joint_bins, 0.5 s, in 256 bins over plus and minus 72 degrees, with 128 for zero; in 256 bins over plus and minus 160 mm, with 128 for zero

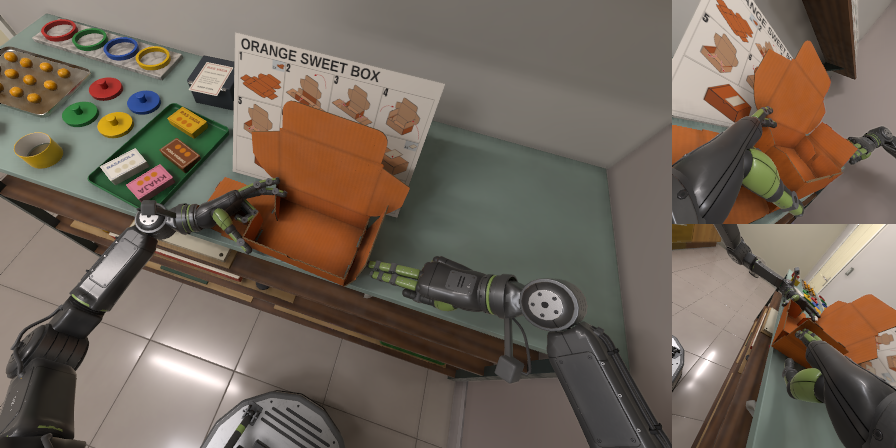R joints 97 35 -94 77 133 -63 -58, 522 -70 934, 1 15 -99, -3 99 15, 61, tips 24 76 101, 27 144 97, 15 160 93, -9 38 59, -21 38 54. L joints 15 50 -6 86 136 -52 -6, 505 275 915, 2 -99 -13, -97 1 -23, 96, tips 8 11 123, 27 -143 97, 13 -128 121, -10 -37 59, -21 -38 54. Torso joints 309. Base. Camera 299 24 1510, 43 18 -89, 49 -87 6

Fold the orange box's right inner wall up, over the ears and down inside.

128 128 128 128 128 128 128 148 128 128 128 128 128 128 110 118 141 128 128 128 128 128 128 128 128 128 128 128 128 128 255 132 124 129 128 128 128 122 123 122 128 128 128 128 128 128 128 128 128 128
